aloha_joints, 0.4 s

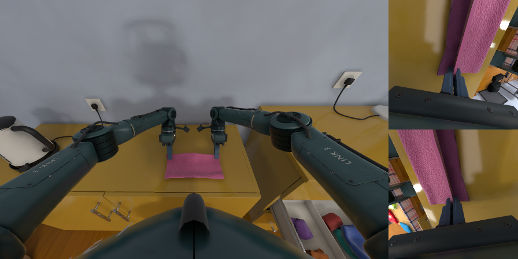R joints 78 6 -112 39 117 -92 -60, 488 -109 269, -50 1 -86, 86 0 -50, 3. L joints 70 9 -88 41 94 -100 -57, 486 118 267, -51 0 -86, -86 -1 51, 4. Torso joints 428. Base. Head 0 43. Camera 112 0 798, 73 0 -68, 0 -100 0
[1.217, 0.159, -1.541, 0.710, 1.649, -1.743, -0.998, 0.03, 1.358, 0.111, -1.949, 0.685, 2.038, -1.603, -1.046, 0.03, 0.428, 0.000, 0.000, 0.000, -0.001, 0.752]

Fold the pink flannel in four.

[1.218, 0.156, -1.539, 0.701, 1.649, -1.748, -1.003, 0.08, 1.359, 0.112, -1.952, 0.687, 2.034, -1.606, -1.042, 0.16, 0.428, 0.000, 0.000, 0.000, 0.000, 0.752]
